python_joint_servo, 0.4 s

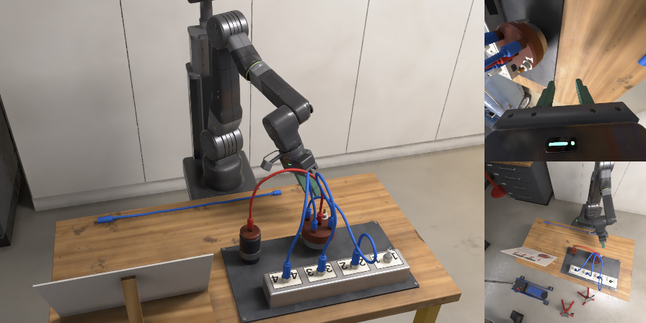R joints -22 13 88 18 56 85, 503 174 108, 27 39 -88, -88 -27 -39, 41. Torso joints 233. Base. Camera 1556 -281 1043, -78 19 -59, 23 97 0
arm.servo_j([-0.384, 0.223, 1.542, 0.312, 0.974, 1.477])
arm.gripper.move(0.041)
torso.move(0.233)
base.move(0.000, 0.000, 0.000)

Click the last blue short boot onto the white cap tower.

arm.servo_j([-0.119, 0.156, 1.664, 0.695, 1.182, 1.293])
arm.gripper.move(0.045)
